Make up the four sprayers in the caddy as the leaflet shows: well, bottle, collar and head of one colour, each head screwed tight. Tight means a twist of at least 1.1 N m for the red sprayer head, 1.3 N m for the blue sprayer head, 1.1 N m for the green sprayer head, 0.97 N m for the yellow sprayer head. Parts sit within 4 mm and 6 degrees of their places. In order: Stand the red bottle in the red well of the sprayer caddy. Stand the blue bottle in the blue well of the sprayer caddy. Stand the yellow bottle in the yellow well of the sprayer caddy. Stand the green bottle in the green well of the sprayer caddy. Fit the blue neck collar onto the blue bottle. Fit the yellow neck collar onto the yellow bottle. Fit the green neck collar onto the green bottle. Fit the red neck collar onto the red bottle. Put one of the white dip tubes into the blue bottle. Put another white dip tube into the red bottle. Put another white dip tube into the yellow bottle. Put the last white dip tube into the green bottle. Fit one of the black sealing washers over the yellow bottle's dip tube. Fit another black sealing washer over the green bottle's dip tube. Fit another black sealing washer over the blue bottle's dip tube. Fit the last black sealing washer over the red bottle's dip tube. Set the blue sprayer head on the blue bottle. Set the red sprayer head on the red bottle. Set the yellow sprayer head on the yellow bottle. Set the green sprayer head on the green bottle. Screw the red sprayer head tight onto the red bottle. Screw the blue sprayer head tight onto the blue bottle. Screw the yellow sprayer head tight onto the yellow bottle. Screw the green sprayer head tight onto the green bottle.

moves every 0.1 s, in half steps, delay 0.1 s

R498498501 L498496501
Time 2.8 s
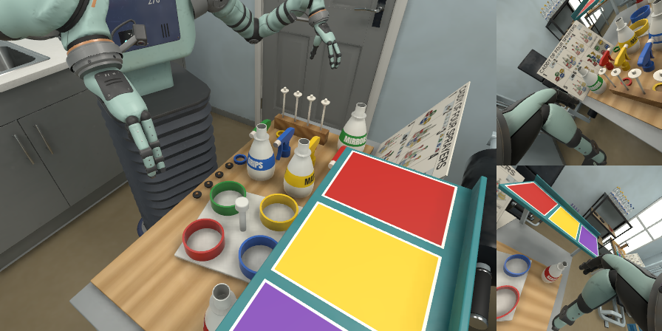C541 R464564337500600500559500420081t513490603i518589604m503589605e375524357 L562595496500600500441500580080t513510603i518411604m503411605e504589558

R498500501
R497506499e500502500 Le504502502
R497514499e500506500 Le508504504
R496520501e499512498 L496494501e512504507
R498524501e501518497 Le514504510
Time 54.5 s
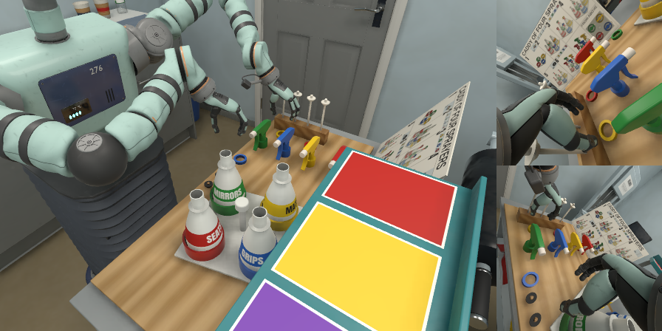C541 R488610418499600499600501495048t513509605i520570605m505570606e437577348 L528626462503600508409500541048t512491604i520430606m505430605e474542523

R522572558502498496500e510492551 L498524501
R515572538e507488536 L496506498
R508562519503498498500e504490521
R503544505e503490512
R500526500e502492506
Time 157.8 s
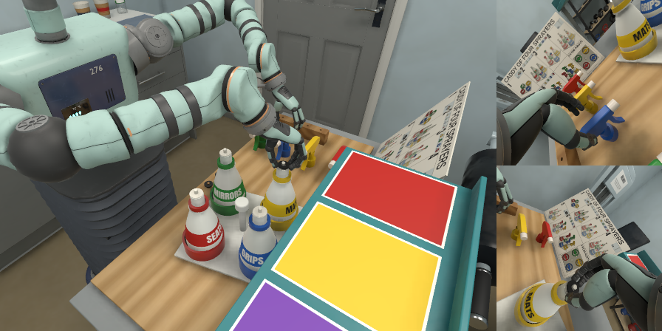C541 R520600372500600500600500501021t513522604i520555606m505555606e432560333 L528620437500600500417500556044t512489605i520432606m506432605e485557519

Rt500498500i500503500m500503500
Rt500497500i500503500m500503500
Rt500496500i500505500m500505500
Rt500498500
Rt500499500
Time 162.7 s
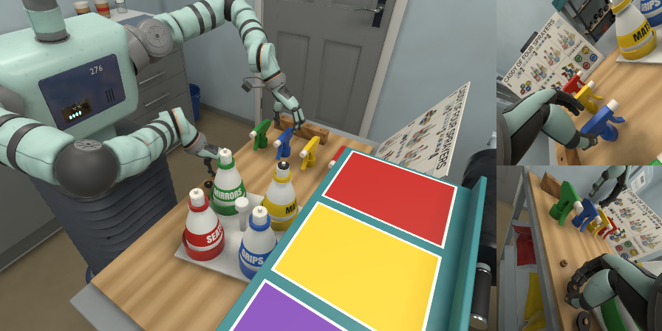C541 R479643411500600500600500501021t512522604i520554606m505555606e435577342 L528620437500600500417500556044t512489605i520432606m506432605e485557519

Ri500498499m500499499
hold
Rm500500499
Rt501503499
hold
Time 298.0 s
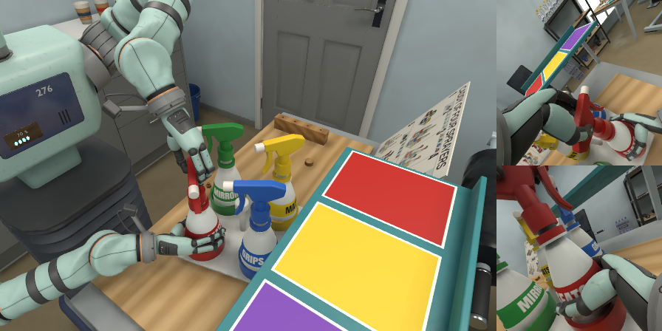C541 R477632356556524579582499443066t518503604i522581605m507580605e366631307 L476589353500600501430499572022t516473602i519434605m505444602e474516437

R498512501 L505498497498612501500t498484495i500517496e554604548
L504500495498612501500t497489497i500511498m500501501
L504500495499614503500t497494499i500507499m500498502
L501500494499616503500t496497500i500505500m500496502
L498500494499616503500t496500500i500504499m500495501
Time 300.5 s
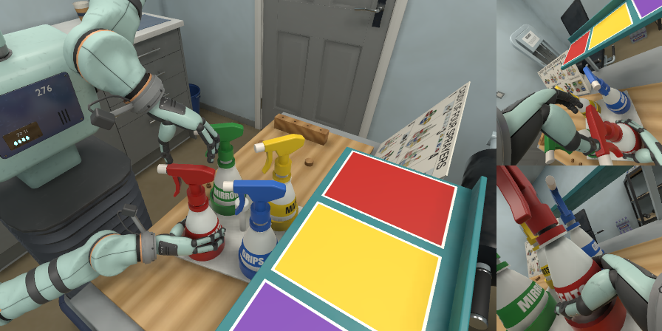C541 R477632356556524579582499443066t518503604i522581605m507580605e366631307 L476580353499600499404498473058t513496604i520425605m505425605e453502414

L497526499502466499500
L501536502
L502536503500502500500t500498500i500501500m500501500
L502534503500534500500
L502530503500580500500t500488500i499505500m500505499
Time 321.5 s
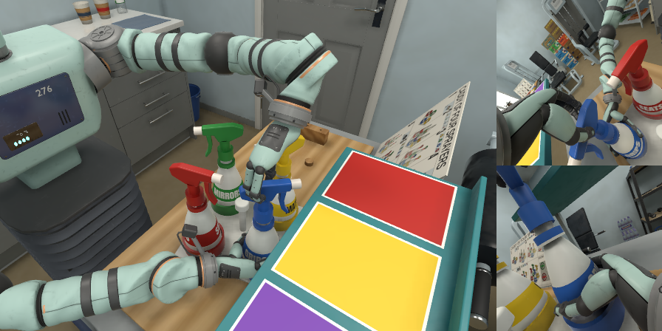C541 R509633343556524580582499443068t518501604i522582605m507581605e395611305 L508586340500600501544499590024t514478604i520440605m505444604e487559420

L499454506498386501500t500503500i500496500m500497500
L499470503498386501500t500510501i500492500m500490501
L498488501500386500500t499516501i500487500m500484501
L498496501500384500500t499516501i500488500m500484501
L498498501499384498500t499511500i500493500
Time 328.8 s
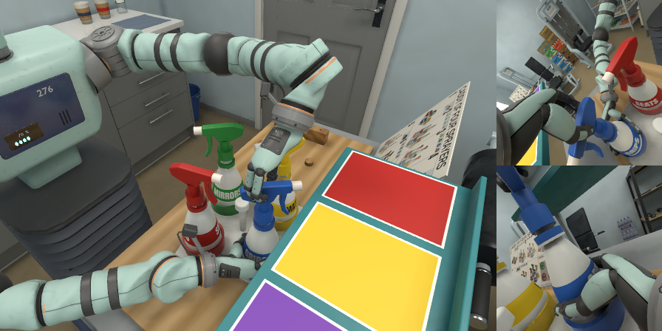C541 R509633343556524579582499443068t519502604i522582605m507581605e395611304 L508588340501600499563500578020t515476604i520439606m505447604e487559418

Lt496502500
L499502503i501502500m500498501
L500500500501492502500t498501500i500501500
L501488502501452502500t499500500i500501500m500501500
L502474503501408502500t500499500i499500500m500501500
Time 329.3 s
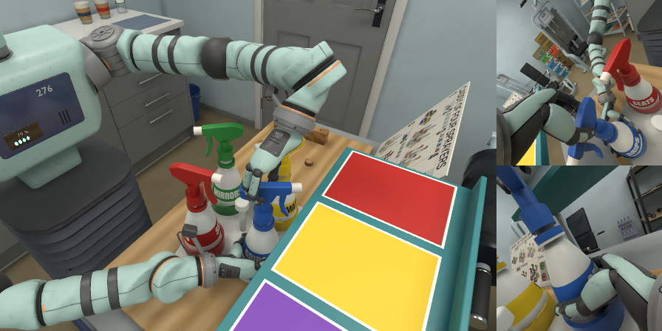C541 R509633343556524579582499443068t518502604i522582605m507581605e395611305 L508588340501600500560499580025t515479604i520440605m505444605e486560415

L502460506500388500500t501500500i500498500m500499499
L499454506498384501500t500507500i500492500m500491500
L497470502498384501500t499513500i500487500m500485500
L497490502497386499500t498516500i500485500m500483501
L498496501497386499500i500491500
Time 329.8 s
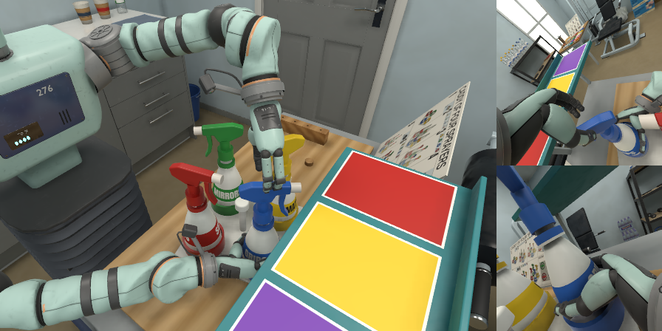C541 R509633343556524579582499443068t518502604i522582605m507581605e395611305 L508580341500600501459499591041t514486604i520431606m505434605e489549434

L498498501500384500500i500497500
L498498501500384500500
L497498499502384499500e454442413
L496498501502384499500
L496496501503384498500
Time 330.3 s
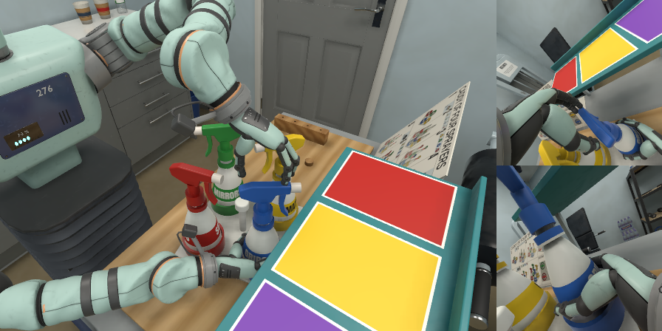C541 R509633343556524580582499443068t518502604i522582605m507581605e395611305 L508580342499600499400499505057t513496604i520425606m505426605e481533421

L497496499503384498500
L497498499502392499500
L496512498502434499500
L497528499502478499500
L499538503
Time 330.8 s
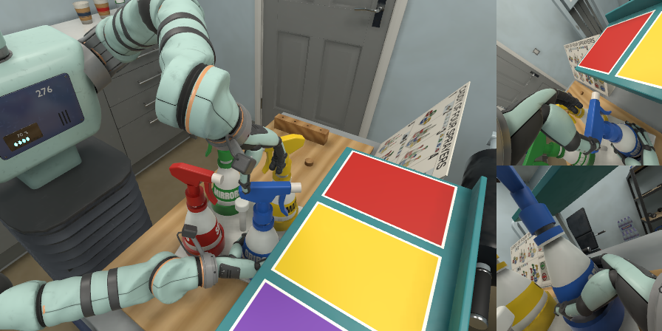C541 R509633343555524580582499443068t518502604i522582605m507581605e396611305 L507582341501600500431500428057t513496604i520425606m505426605e466531395

L499536503501508502500t500496500i500502500m500503500
L502522503501550502500t500490500i500507500m500508500
L504506502501594502500t500487500i500511500m500512500
L502498503498612501500t500488500i500511500m500512500
L502500503498616501500t500493500i501503500m500502500
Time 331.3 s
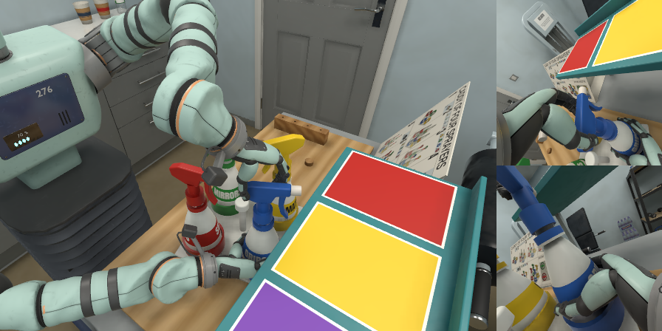C541 R509633343556524580582499443068t518502604i522582605m507581605e395612305 L507589341500600501405500468044t514489605i519430606m505435605e473531404

L503500501498616501500t500482497i500509499m500504498
L504500499499616503500t501472492i499515498m500508496
L504500499499618503500t501471490i499518497m500511495
L504498499498618501500t500474490i499522495m500513496
L504498499498616501500t499481493i499521495m500509498
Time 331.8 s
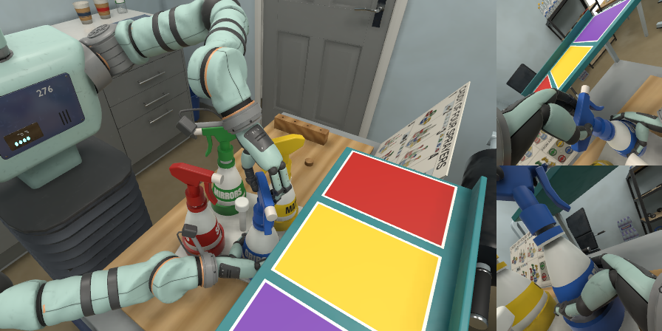C541 R509633343556524579582499443068t518502604i522582605m507581605e395612305 L508589341500600501429499570019t516472602i519435605m505446601e486542430

L505498497498616501500t498486496i500519496m500505500
L505498497498616501500t497490497i500512498m500502501
L502500496499616503500t497494499i501507499m500498502
L501500494499616503500t496497499i500505499m500496501
L499498496499610503500t496500500i500504499m500496501
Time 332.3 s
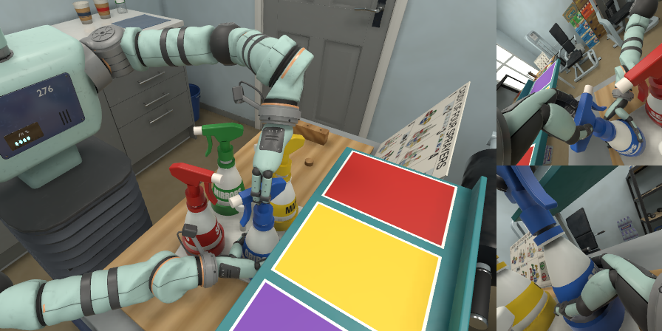C541 R509633343556524579582499443068t518502604i522582605m507581605e395612305 L508589341501600501530499595018t515474603i520439605m505449603e489558429

L498500497498570501500t496501500i500503499m500496501
L496502498498526501500t496501500m500496501
Lt496501500i500502500m500497501
Lt496501500i501501500
L500498500501492502500t497500500i500501500
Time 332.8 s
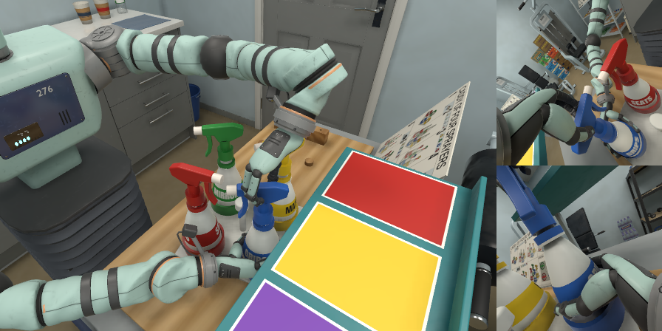C541 R509633343556524579582499443068t518502604i522582605m507581605e395612305 L508589340500600500567500575024t515478604i520439605m505443604e486560414

L503486501501450502500t499500500i500501500e517502547
L502472503500408500500t500499500i499500500e524494587
L500460507499390498500t501500500i500498500m500499500e517468587
L499454506497386499500t500506500i500494500m500495500
L499470503498384501500t499512500i500489500m500488500
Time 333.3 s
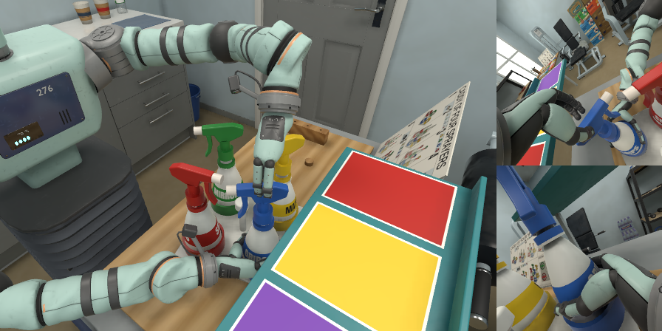C541 R509633343556524579582499443068t518502604i522582605m507581605e395611305 L509583341501600501503499600025t515478604i519438605m505442604e489556429

L498488501498384501500t498516500i500486500m500484500
L497496502498384501500t499513500i500490500
L497498502500384500500t499508500i500496500m500493500
L498498501501386497500m500497501
L497498499501384497500
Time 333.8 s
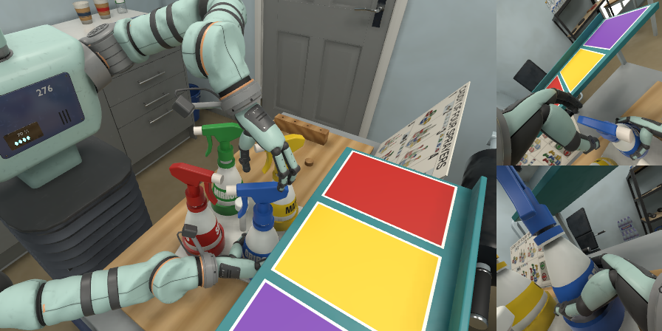C541 R509633343556524579582499443068t518502604i522582605m507581605e395611305 L508580342499600500412499547057t513495604i520425605m505426605e485539430

L497498499502384499500
L497496499502384499500
L496496501503384501500
L496498501503392501500
L496512498503434498500
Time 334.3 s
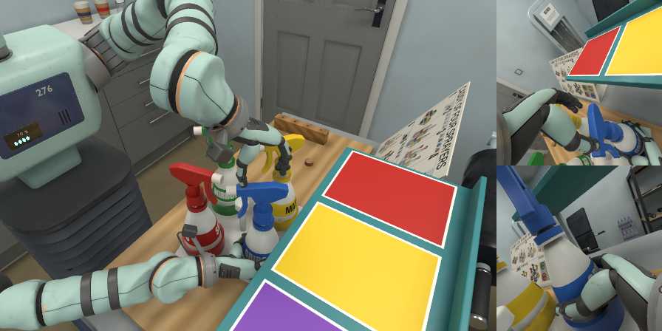C541 R509633343556524580582499443068t518502604i522582605m507581605e395611305 L507581342499600499418499442058t513496604i520425605m505425606e471529404

L496528498502478499500
L499538503
L502538503500508500500t500496500i500503500m500503500
L502534503500548500500t500495500i500502500m500502499
L501528502501590502500t501486499i500506500m500506499
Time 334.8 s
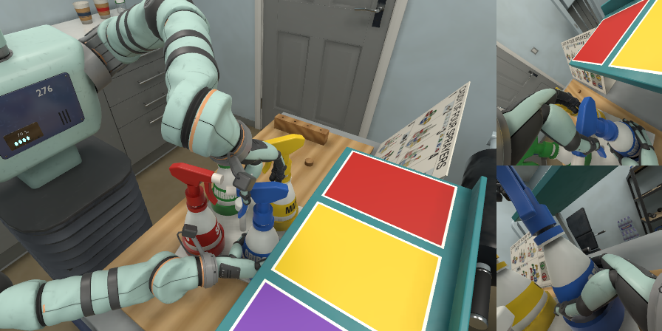C541 R509633343555524580582499443068t518502604i522582605m507581605e395611305 L507589341500600500426500433055t513494604i520426605m505426606e467534395

L502514503501600502500t500499500i500501500m500501500
L502504503498594501500t499492500i501505500m500504500
L504502502498590501500i501506500m500503500
L504502499500590500500t498495500i501505500m500503500
L503502498501590502500t496497500m500501500
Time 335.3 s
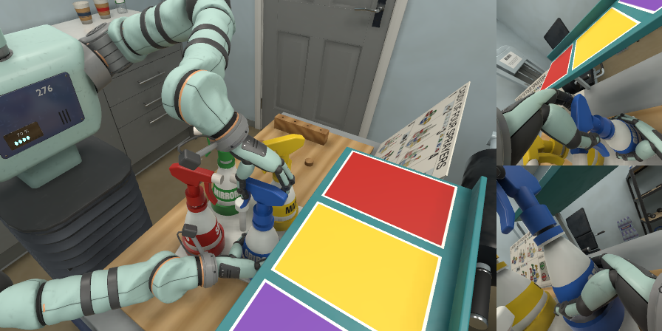C541 R509633343556524579582499443068t518502604i522582605m507581605e395611305 L508592342500600500401500515048t517490604i518427605m505431605e481536418

L503502498501590502500t495498500i503504500m500499500
L503502498498592501500e522540558
L501502497498588501500t491499500i504504501
L499500498498558501500m500499500
L500502500498526501500i505504501
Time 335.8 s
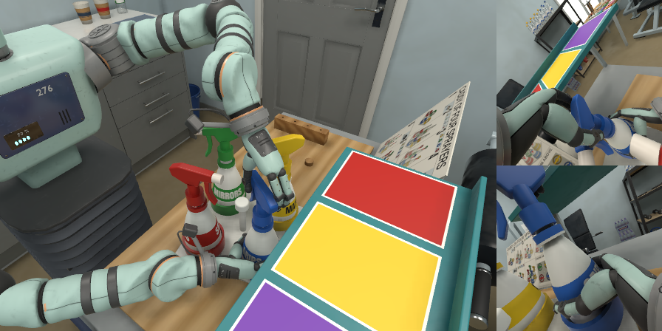C541 R509633343558525578580499440067t521503604i521583605m505581605e394613306 L509592341501600500438500579050t525491604i515426605m505431605e488545433

hold
Rt493535495i498481502m500484499 Lt487496500i505505500m501501500
L497502499500516500500t487495500i505506500
L499502498501542502500
Rt492535495 L500502500501564502500t487497501i505505501
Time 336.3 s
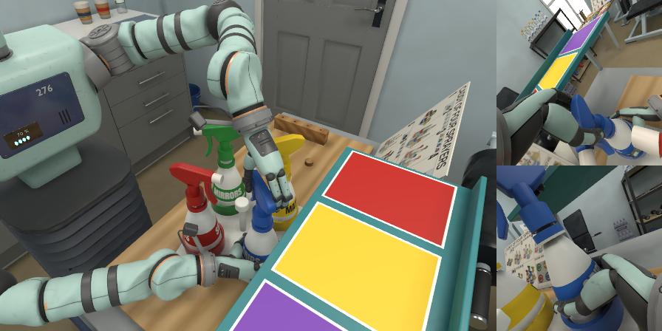C541 R509633343559525577580499439066t521503604i521583605m505580605e394614307 L508592341501600500445500584048t526490604i515427605m505431605e488547434

L501502502500550500500t487499501i505504501m500499500
hold
Rt495534495 Lt484500500
Lt485495500i506507501m501501500
Rt494531497i498485503m500487499 L497502499501506502500t488494500i504508500m501502500
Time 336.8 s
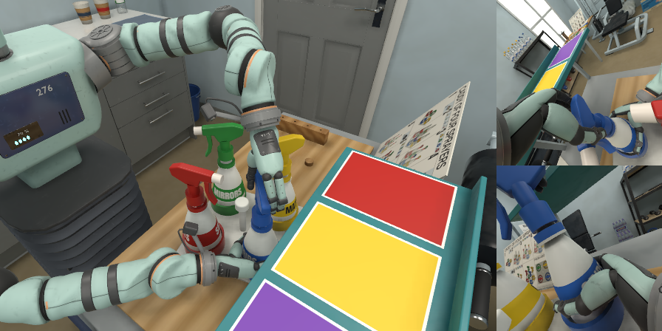C541 R509633343559525576579499439065t522503604i521582605m506578605e394615308 L509592341501600500464500593050t529491604i514426605m504430605e489551435

R496500505t493526498i498488502m500490499 L497500502501478502500t488497501i505506501m501501500
R496496505t496518500i499491502m500493500 L497498502501446502500t489502501i505503501m501498500
R496494505t499506500i500495501m500498500 L497494502500428500500t491506501i503500501m500495501
Rt501500500i500499500m500501500 L494490502500424500500t491498500i502502500m500503500
R486492493t501499500i500500501m500501500 L492486498500418500500t494491500i501507500m500510500
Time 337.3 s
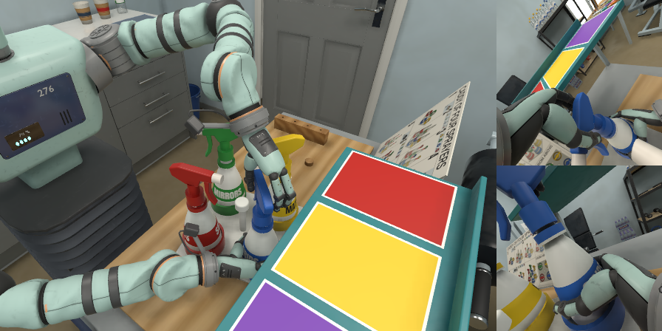C541 R509633343557525579581500441067t521502604i521584605m506579606e395613306 L509592341500600500426500568051t518492605i519428606m505428605e487545433

R482490483t501499500i500500501m500502500 L491482497499418498500t496489500i501511500m500512500
R486492486t500499500i500501501m500502500 L493486497501448497500t499501500i501511500m500505500
R491494494t498495500i500502500m500504500 L496494498502490499500i500505500m500504500
Rt494489499i499503499m500508499 L498498501503540501500t500498499i500501499m500501499
Rt492488498i499503499m500508499 L498498504501580502500t500490499i499502499m500504499
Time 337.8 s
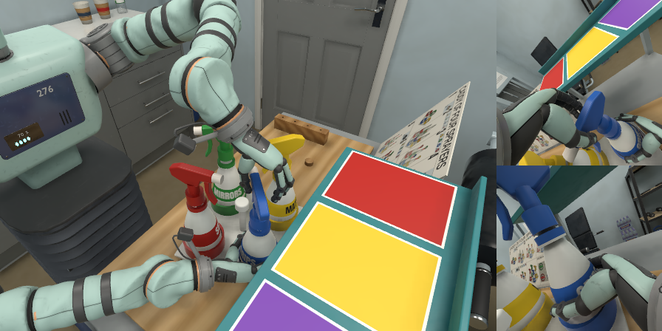C541 R507632340555525580582500443078t522496604i521588605m506585606e393611302 L508589341500600500406500534036t513488605i520439606m505439605e483537423

R498498504500498500500t492492498i499501499m500505499 L501498504500598500500t500485498i499504499m500505499
Rt495499500m500501500 L502498503500602500500t500499500i500501500m500500501
Ri500499501 L501498502498600501500t499500500m500500501
R497496499 L499498498498600501500t500497500i500502500m500501500
Rm500499500 L501496497498600501500t500492499i500504500m500503499
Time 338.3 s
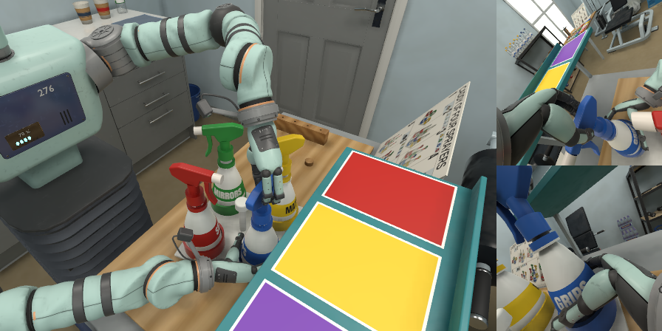C541 R507632341555525580582500443081t513488603i520590604m506591605e393610301 L508589341500600501469499595026t513480604i520441605m505442605e489549435

L501498497498600501500t500493499
L498498497498600501500m500503500
Rt500503501i500494501m500497500 L498498497498596501500t500499500
Rt500508501i500488501m500491500 L496498498498574501500t500501500
Rt500512501i500490501m500487500 L492498498500538500500e482510444
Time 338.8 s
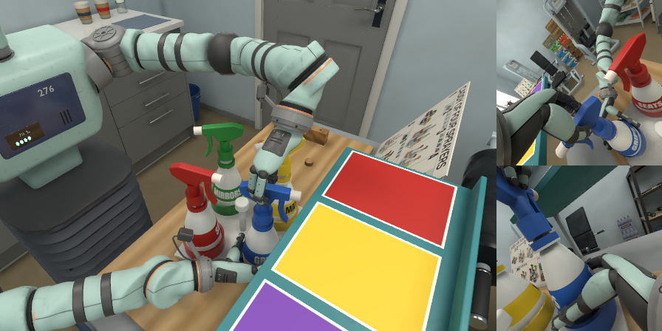C541 R507632341555525580583500444081t513490603i520586605m506588605e394610301 L509589340500600500557501582016t513474603i520444605m505446605e488560421

Rt500507500i500499500m500489500 L492498503502474499500t500506501i500496501m500495501e508522516
Rt500502500i500499500m500499500 L493498507502422499500t500513501i500488501m500486501e524518573
Rt500506502i500496501m500498501 L494496509500438500500t500518501i500483500m500481500e514508558
Rt500511502i500493501m500495501 Lt500516500
Rt500515502i500493501m500493500 Lt500510500
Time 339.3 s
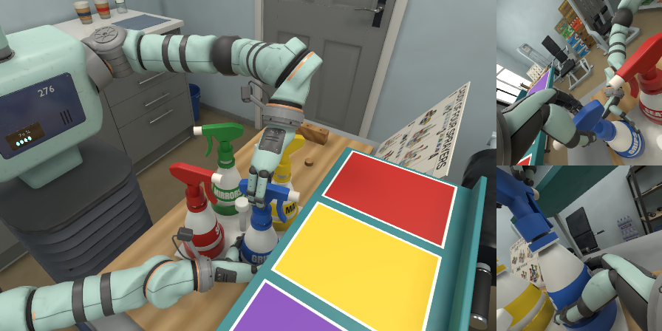C541 R507632341555525580583500444074t513495604i520580605m506583605e393610301 L508589341500600500532500595044t513488605i520432606m505432606e489563427

Li500497500
Rm500492500
hold
hold
hold
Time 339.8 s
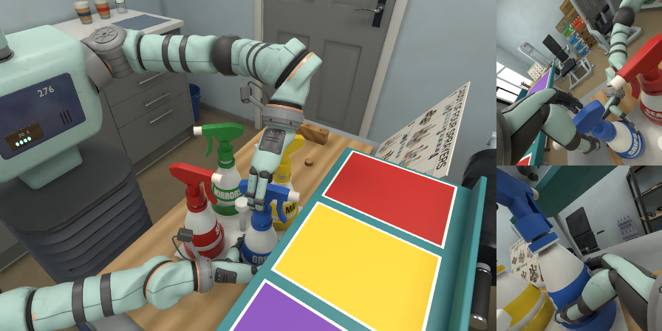C541 R507632341555525580583500444072t513497605i521580605m506582605e394610301 L508589341500600500532500595056t513495605i520427605m505427605e489563427

hold
hold
L494496499
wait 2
L496496501
Rt501513502i499493501
hold
R497498499500502500500
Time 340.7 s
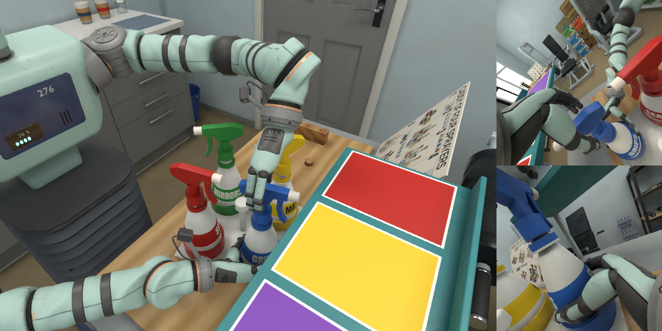C541 R507632341555525580583500444072t513497605i520580606m506582605e394610301 L507589341500600500532500595056t513495605i520427605m505427605e489563427

R495498496500504500500
R495496496
hold
R497498499t500507501i499497500m500496500
Rt501500500i501500500m501500500
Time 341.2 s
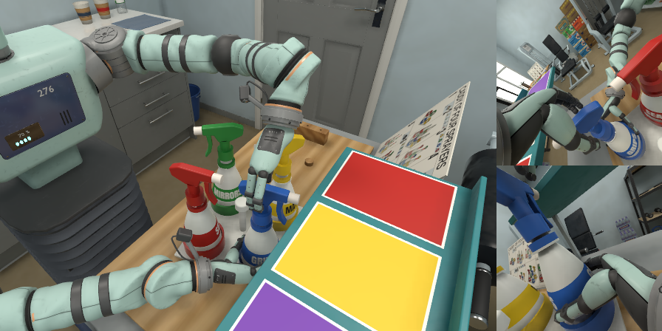C541 R507632340556525579582500442072t513496605i520580606m506582605e393611301 L507589341500600500532500595056t513495605i520427605m505427605e489563427

Rt500499500i500501500m500501500
Rt500498500i500502500m500502500
Rt500498500i500502500m500502500
Rt500498500i500503500m500503500
Rt499496499i500504500m500505500
Ri499505499
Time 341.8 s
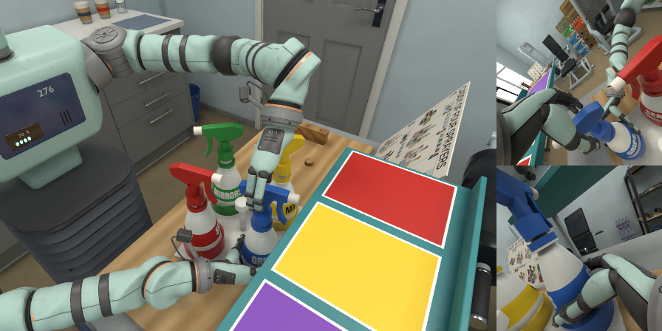C541 R507632340556525579582500442080t514493604i521584605m506586605e393611301 L507589341500600500532500595056t513495605i520427605m505427605e489563427

Ri499504499m499503500
hold
hold
R495496503
hold
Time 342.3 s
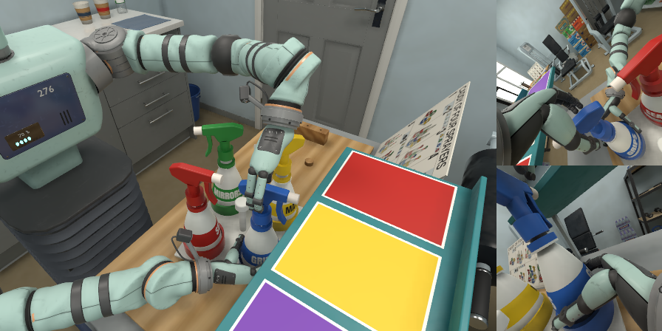C541 R507632340556525579582500442081t513489603i520589604m505589605e393611301 L507589341500600500532500595056t513495605i520427605m505427605e489563427

hold
hold
R486492486
R472488468
R461484452
R453482440
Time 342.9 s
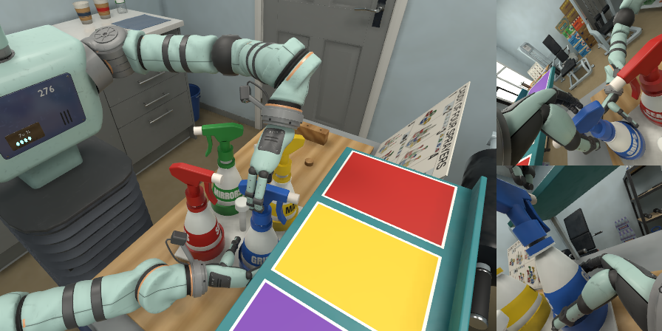C541 R504631337556525579581500442081t513489603i520589604m505589605e389611298 L507589341500600500532500595056t513495605i520427605m505427605e489563427

R452482438
R459482446
R476488471
R491494494
hold
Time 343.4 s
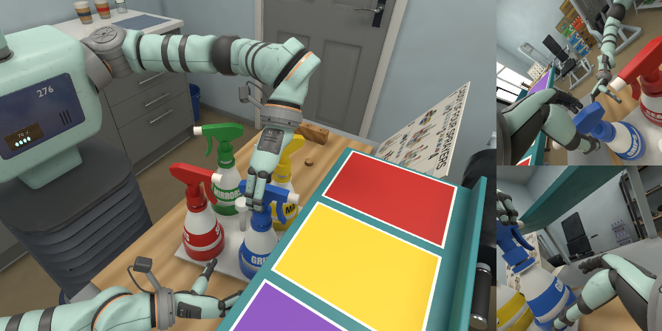C541 R494627322556525579581500442081t513489603i520589604m505589605e379605286 L507589340500600500532500595056t513495605i520427605m505427605e489563427

hold
R497456492477504506500t500507501i500497501m500497500e503470483 L497482502
R497416485453508512500t500513501i500492501m500492500e507428464 L496466501
R494404487448502515500t500516501i500488501m500488500e518384459 L496454501
R488406493450494519500t500508500i500488500m500488500 L497450502
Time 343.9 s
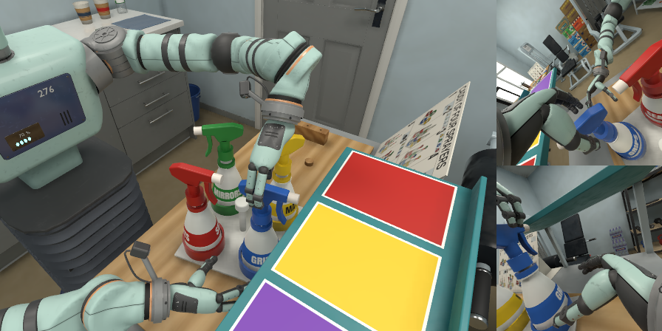C541 R494619320557540572580494440079t513495604i520586605m505587605e380597282 L507586340500600500532500595056t513495605i520427605m505427605e489561426

R483406499452484522500t500505500i500492500m500490500 L499454503
R478406503453476524500t500502500m500495500 L498466501
R473404503452468522500t500505500i501500500m500499500 L498480501
R468402507454460521500t500501500i500499500m500499500e503364522 L497490502
R468400509454450518500e503422519
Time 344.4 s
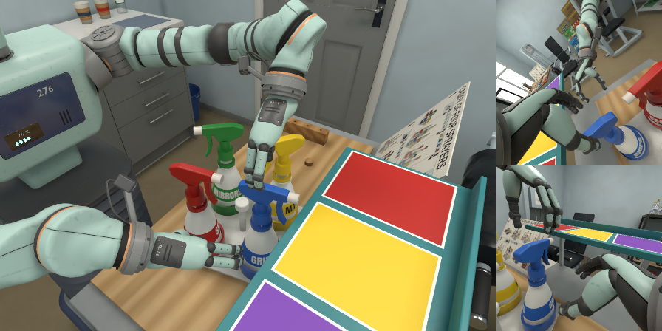C541 R489595319536578551590485460056t513506604i520573606m505574605e384554278 L507576340500600500532500595056t513495605i520427605m505427605e488555424

R469402511452440515500e508458516
R481414501453432512500
R493432490452428508500
R492474488452424503500
R487510492457428500500
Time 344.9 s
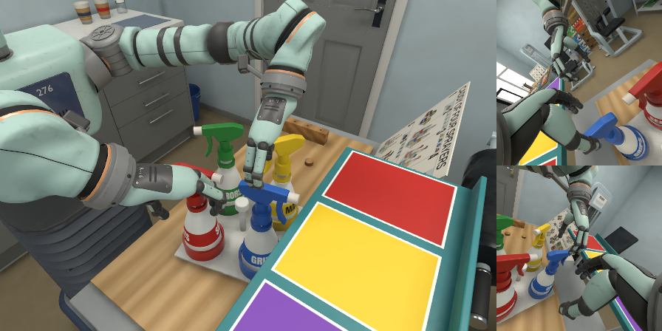C541 R482573317504598520597492521055t513506604i520573606m505573605e387541283 L507576341500600500532500595056t513495605i520427605m505427605e488555424

R489516495474456498500
R494510499
hold
hold
hold
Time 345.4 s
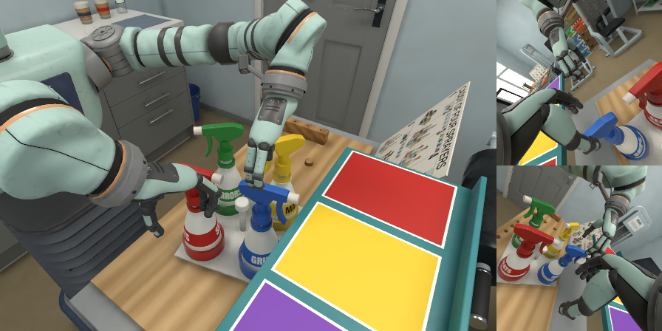C541 R480576315501600500584499554055t513506604i520573606m505573605e391544284 L507576341500600500532500595056t513495605i520427605m505427605e488555424

R498498501
R498498501498500501500
hold
B500503500
B500511500
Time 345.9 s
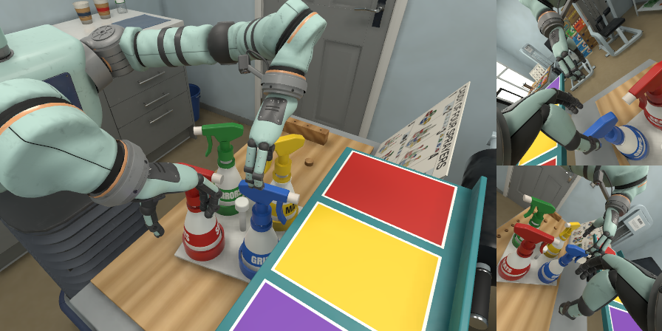C541 R480576315501600500584500554055t513506604i520573606m505573605e391544285 L507576341500600500532500595056t513495605i520427605m505427605e488555424

B500523500
B500535500
R506496516 B500545500
B500553500
B500559500
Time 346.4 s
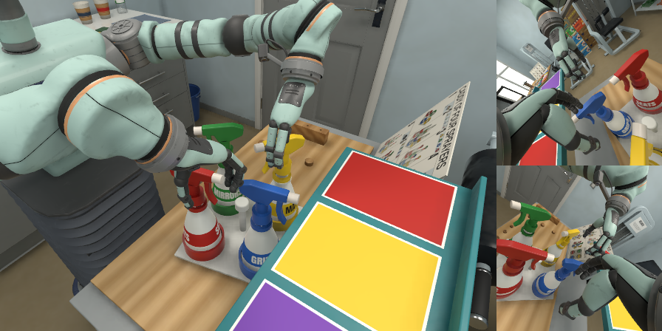C541 R490576330501600500584500554055t513506604i520573606m505573605e400544297 L517576355500600500532500595056t513495605i520427605m505427605e497555437

B500562499
B500563499
B500561500
B500556500
B500549500
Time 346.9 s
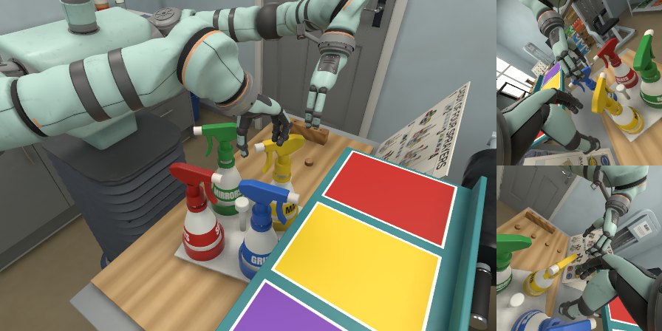C541 R509576358500600500585500553055t513506604i520573606m505573605e418544325 L537576383500600500532500595056t513495605i520427605m505427605e516555464

B500541500
B501530500
B500518500
hold
hold
